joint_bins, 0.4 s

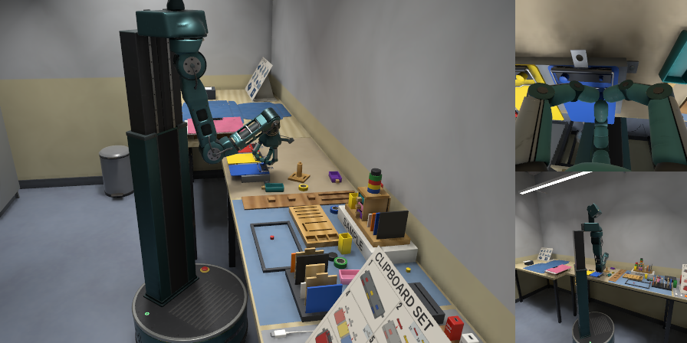R joints -52 5 117 37 -99 148, 205 302 874, -19 -4 -98, 20 -98 0, 7, tips 0 -12 136, 11 6 137, -10 6 136. Torso joints 691. Base. Camera 1125 -1112 1569, -51 76 -40, 83 56 1

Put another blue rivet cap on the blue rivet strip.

126 127 130 127 128 129 0 128 128 128 128 128 128 128 129 129 128 112 128 126
